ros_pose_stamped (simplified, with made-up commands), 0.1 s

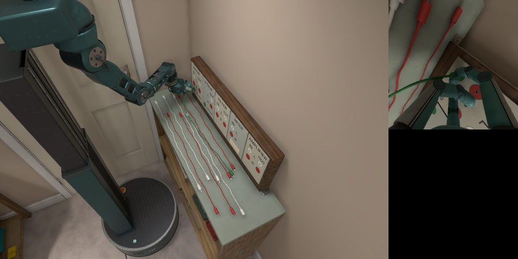R 536 283 931, 75 7 -66, 65 6 76, 22, tips 0 30 106, 15 9 152, -9 5 150. Base. Camera 151 -727 1864, 23 59 -77, 92 -39 -2
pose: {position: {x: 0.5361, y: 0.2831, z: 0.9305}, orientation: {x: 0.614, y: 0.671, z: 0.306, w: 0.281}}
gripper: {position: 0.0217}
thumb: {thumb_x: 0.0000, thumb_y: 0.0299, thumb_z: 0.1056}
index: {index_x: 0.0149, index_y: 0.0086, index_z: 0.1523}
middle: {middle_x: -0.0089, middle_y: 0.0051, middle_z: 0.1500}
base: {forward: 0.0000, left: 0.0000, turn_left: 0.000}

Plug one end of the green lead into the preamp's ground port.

pose: {position: {x: 0.5396, y: 0.2831, z: 0.9308}, orientation: {x: 0.615, y: 0.670, z: 0.307, w: 0.281}}
gripper: {position: 0.0317}
thumb: {thumb_x: 0.0000, thumb_y: 0.0298, thumb_z: 0.1057}
index: {index_x: 0.0183, index_y: 0.0103, index_z: 0.1522}
middle: {middle_x: -0.0189, middle_y: 0.0111, middle_z: 0.1490}
base: {forward: -0.0001, left: 0.0000, turn_left: 0.000}
